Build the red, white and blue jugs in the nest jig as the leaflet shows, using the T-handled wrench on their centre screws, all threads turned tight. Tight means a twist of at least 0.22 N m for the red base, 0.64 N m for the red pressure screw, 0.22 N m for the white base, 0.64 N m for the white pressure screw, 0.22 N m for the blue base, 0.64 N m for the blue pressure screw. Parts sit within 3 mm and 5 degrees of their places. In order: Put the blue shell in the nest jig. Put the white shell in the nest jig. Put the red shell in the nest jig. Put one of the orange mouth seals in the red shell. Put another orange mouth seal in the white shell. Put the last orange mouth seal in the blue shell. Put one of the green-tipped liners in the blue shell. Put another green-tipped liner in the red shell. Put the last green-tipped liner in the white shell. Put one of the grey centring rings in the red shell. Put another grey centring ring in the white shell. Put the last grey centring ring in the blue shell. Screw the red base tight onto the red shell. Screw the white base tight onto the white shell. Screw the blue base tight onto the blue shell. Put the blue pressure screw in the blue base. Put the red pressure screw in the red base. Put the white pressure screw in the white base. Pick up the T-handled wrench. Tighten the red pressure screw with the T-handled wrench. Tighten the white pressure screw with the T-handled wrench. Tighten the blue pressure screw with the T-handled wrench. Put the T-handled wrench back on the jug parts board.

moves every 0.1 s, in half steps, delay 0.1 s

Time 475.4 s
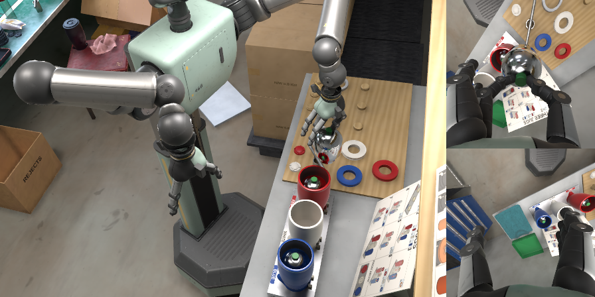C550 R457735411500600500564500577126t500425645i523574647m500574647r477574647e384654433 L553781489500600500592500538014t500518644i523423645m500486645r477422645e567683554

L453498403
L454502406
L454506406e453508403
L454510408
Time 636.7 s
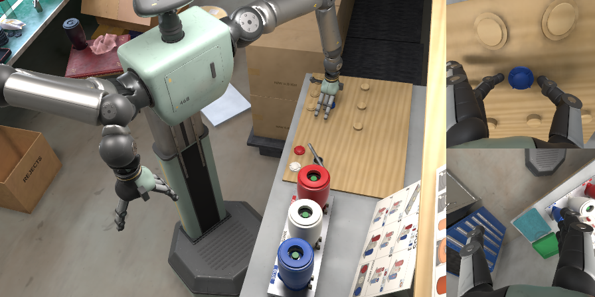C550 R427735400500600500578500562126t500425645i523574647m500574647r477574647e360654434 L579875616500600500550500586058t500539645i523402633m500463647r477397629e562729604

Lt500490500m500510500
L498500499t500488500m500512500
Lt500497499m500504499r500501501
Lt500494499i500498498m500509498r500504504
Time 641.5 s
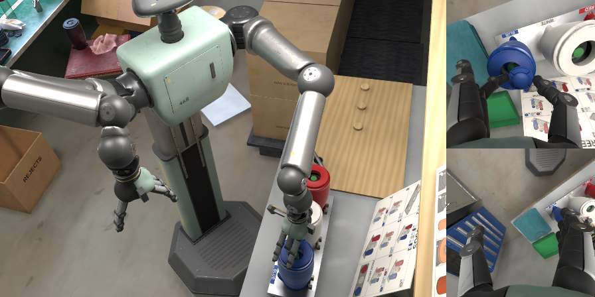C550 R426735399500600500578500562126t500425645i523574647m500574647r477574647e359654434 L522818411500600501560499580040t500530645i523412641m500472646r477416643e535717477

L497510484
L499504496
hold
hold
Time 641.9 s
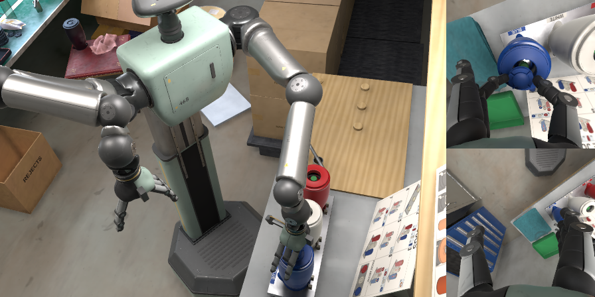C550 R427735400500600500578500562126t500425645i523574647m500574647r477574647e359654434 L521819407500600501561500579040t500530645i523412641m500472646r477416643e532719475

hold
hold
hold
L502498507
hold
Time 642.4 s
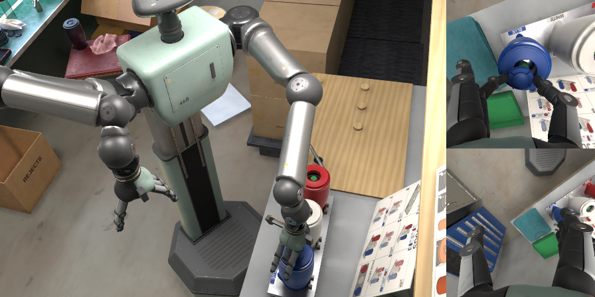C550 R426735399500600500578500562126t500425645i523574647m500574647r477574647e359654434 L521819407500600500561500579040t500530645i523412641m500472646r477416643e533719475

hold
L501498504
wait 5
L500500506
L499502510
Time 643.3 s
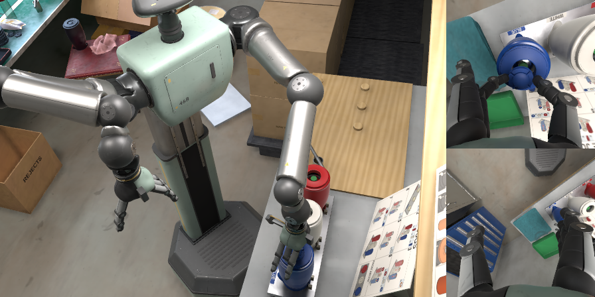C550 R426735400500600500578500562126t500425645i523574647m500574647r477574647e359654434 L521820408500600500561500579040t500530645i523412641m500472646r477416643e533719475

L496502511
L496504511
L496506511
L499506510
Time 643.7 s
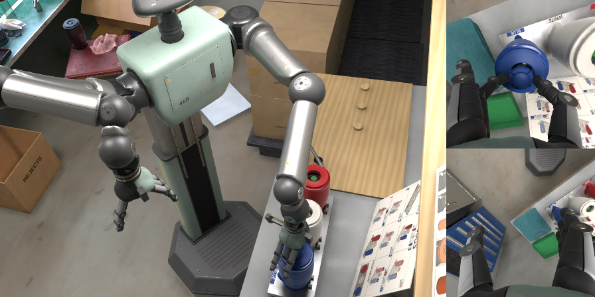C550 R426735400500600500578500562126t500425645i523574647m500574647r477574647e359654434 L520821409500600500561500579040t500530645i523412641m500472646r477416643e535719476

L500506506
L501508504
L499508504
L501498504
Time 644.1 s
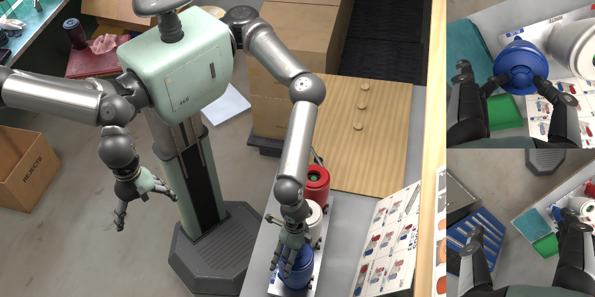C550 R426735400500600500578500562126t500425645i523574647m500574647r477574647e359654434 L520822410500600500561500579040t500530645i523412641m500473646r477416643e534720476

hold
hold
L499498504
L499498504
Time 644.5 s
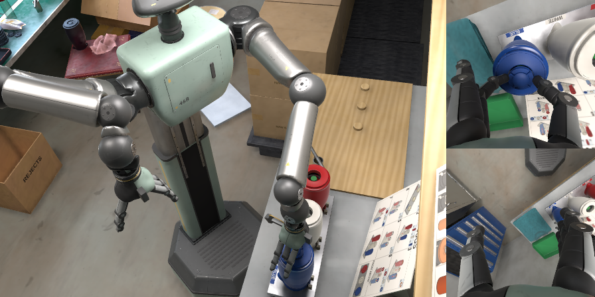C550 R426735399500600500578500562126t500425645i523574647m500574647r477574647e359654434 L520822410500600500561500579040t500530645i523412641m500473646r477416643e535720476

hold
Lt500493498i500499499m500508498r500501500
Lt500498500i500499500m500502500
L499496504t500501500m500499500r500499500
Li500499499r500499500
Lt500501500
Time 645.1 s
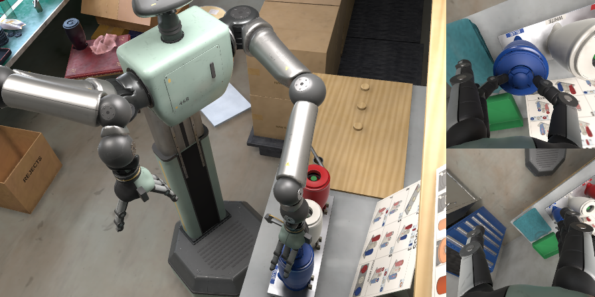C550 R426735400500600500578500562126t500425645i523574647m500574647r477574647e359654434 L520822410500600500561500579043t500531645i523413641m500471646r477415643e535720476

Lt500501500m500499500
Lt500504500m500497500
Lt500508500i500495497m500492500r500493495
Lt500506500i500490493m500493500r500487491
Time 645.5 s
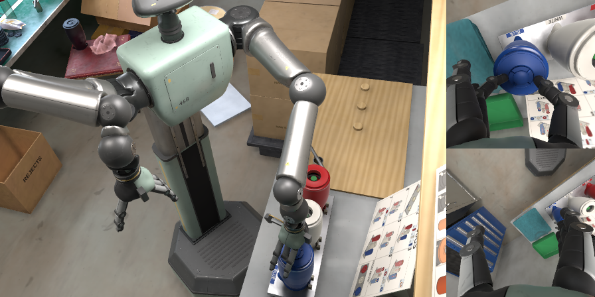C550 R426735400500600500578500562126t500425645i523574647m500574647r477574647e359654434 L520822410500600500561500579047t500534645i523412641m500469646r477416643e535720476

Li500490492r500486490
Li500491493r500488491
Li500493494r500492494
Li500493494r500495496
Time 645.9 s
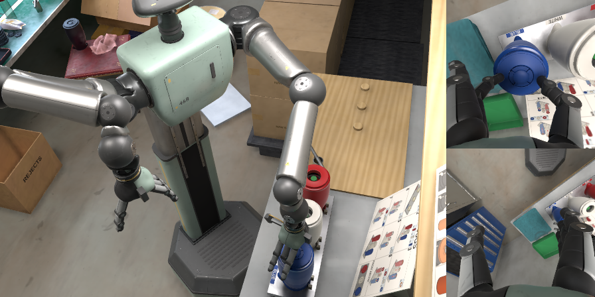C550 R426735400500600500578500562126t500425645i523574647m500574647r477574647e359654434 L520822410500600500561500579057t500538645i523403634m500463646r477401632e535720476

Li500496496
Li500496496
L501496504
L501488504
L500478506
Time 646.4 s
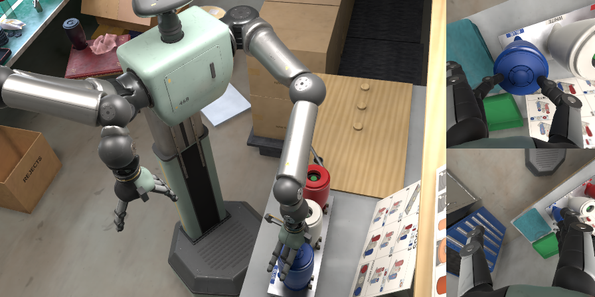C550 R426735400500600500578500562126t500425645i523574647m500574647r477574647e359654434 L520821410500600500561500579057t500538645i523401632m500463646r477398630e535719476

L499472523500502500500
L497470543500504500500
L493470567500510500500
L492476584500514500500
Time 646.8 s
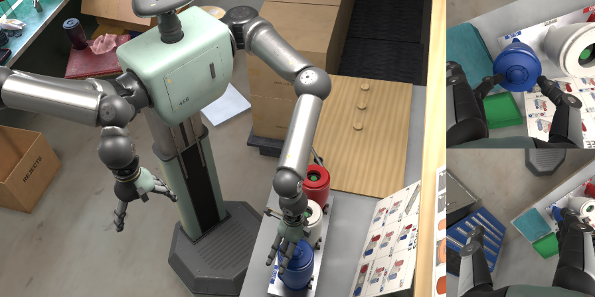C550 R426735399500600500578500562126t500425645i523574647m500574647r477574647e359654434 L519816416500600500563500578058t500538645i523401632m500463646r477398630e543714482

L493486580499514502500
L493496567499512502500
L494500544502510501500
L496502526502506501500e505494506
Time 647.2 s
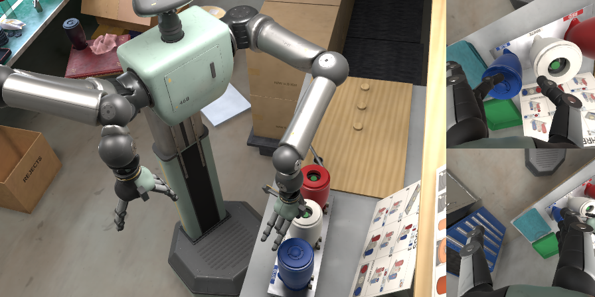C550 R427735400500600500578500562126t500425645i523574647m500574647r477574647e359654434 L518813431500600499570501571058t500538645i523401632m500463646r477398630e553713490

L498502512
hold
hold
hold
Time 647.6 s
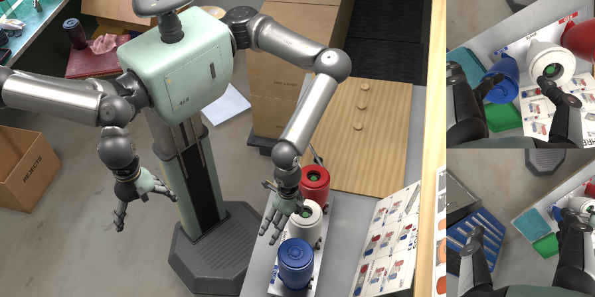C550 R426735399500600500578500562126t500425645i523574647m500574647r477574647e359654434 L518814433500600500572500570058t500538645i523401632m500463646r477398630e553712490

hold
hold
B498503500
B493510500
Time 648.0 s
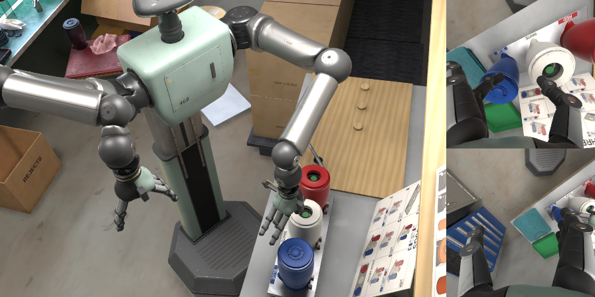C550 R426735400500600500578500562126t500425645i523574647m500574647r477574647e359654435 L518814433500600500572500570058t500538645i523401632m500463646r477398630e553712491

B487519500
B481528500
B475537501
B469545501
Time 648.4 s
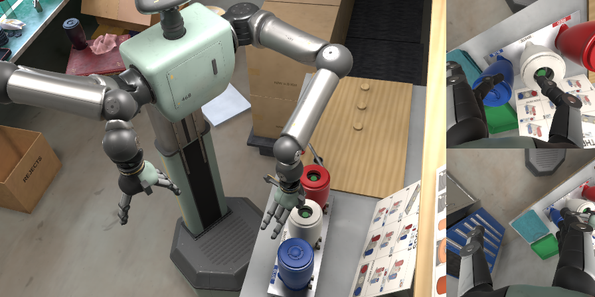C550 R429735409500600501578500562126t500425645i523574647m500574647r477574647e364654448 L521814443500600501572500570058t500538645i523401632m500463646r477398630e558711505

B466549501
B464552501
B463553501
B463554500
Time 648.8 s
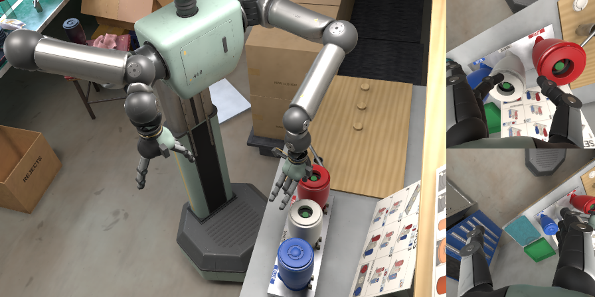C550 R438735436500600500578500562126t500425645i523574647m500574647r477574647e372654474 L530814470500600500571500570058t500538645i523401632m500463646r477398630e565712531

B465552500
B467548501
B470543501
B475537501
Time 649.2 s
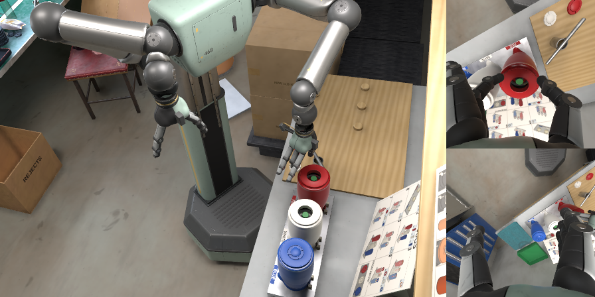C550 R446735462500600500578500563126t500425645i523574647m500574647r477574647e379654498 L537814495500600500571500570058t500538645i523401632m500463646r477398630e573712555

B480529500
L497500497 B486520500
B493510500
hold
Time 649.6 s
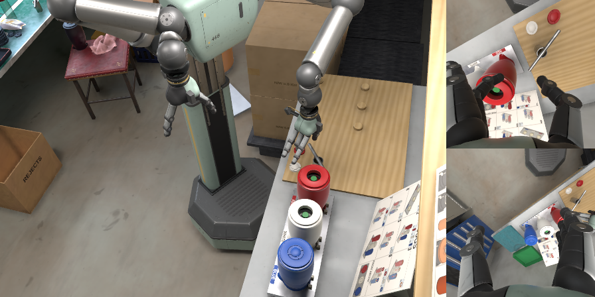C550 R451735476500600500578500563126t500425645i523574647m500574647r477574647e383654509 L542814509499600500571501570058t500538645i523401632m500463646r477398630e576712566

hold
hold
hold
hold
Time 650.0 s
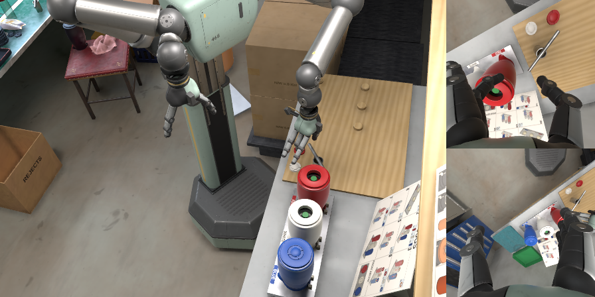C550 R450735473500600501578500563126t500425645i523574647m500574647r477574647e383654509 L541814508500600501571500570058t500538645i523401632m500463646r477398630e576712566

hold
hold
hold
hold
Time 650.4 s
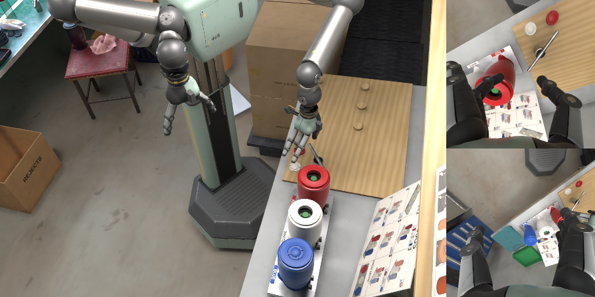C550 R450735475500600500578500563126t500425645i523574647m500574647r477574647e383654509 L541814509500600500571500570058t500538645i523401632m500463646r477398630e576712566

L499500504
L499502516500504500500
L498508533500508500500
L495524555500514500500
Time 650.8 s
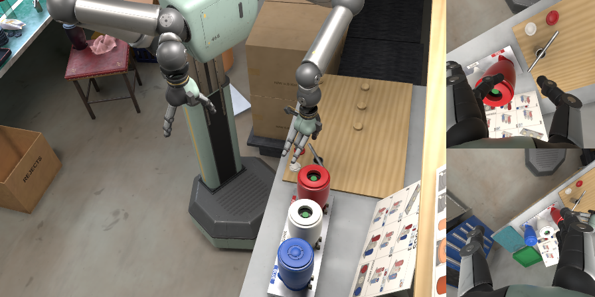C550 R450735474500600500578500563126t500425645i523574647m500574647r477574647e383654509 L541814510500600500573500569058t500538645i523401632m500463646r477398630e577712567

L493544575500520500500
L492562586498524499500
L492574590500524500500
L494578591500524500500e522540530
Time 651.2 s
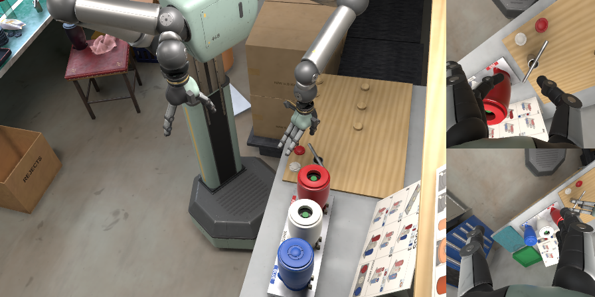C550 R450735475500600500578500563126t500425645i523574647m500574647r477574647e383654509 L540825526500600500582500557058t500538645i523401632m500463646r477398630e583719574

L494578592499524502500e523540534
L494580591499522502500e517548533
L497580581500518500500
L501580563500512500500
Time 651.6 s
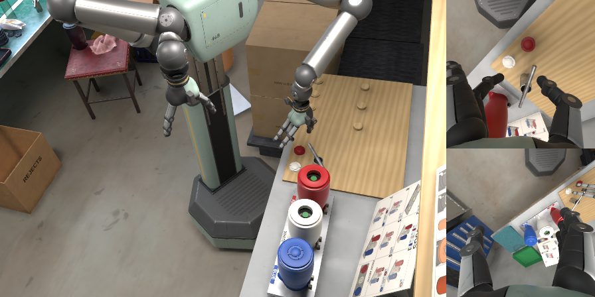C550 R450735475500600500578500563126t500425645i523574647m500574647r477574647e383654509 L539843545500600500591500542058t500538645i523401632m500463646r477398630e587729581

L501578542500508500500e504572533
L502568521
L500558513498502499500
L499538504
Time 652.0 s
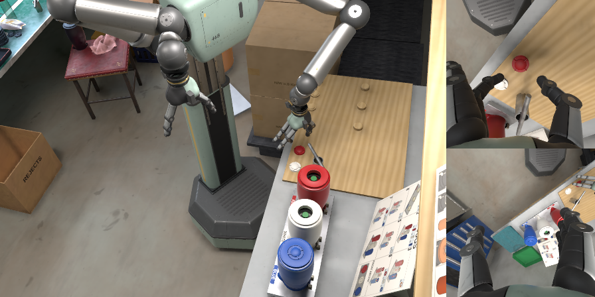C550 R450735475500600500578500563126t500425645i523574647m500574647r477574647e383654509 L539859553500600501593500537058t500538645i523401632m500463646r477398630e587742585

L499524504
hold
hold
L499498502
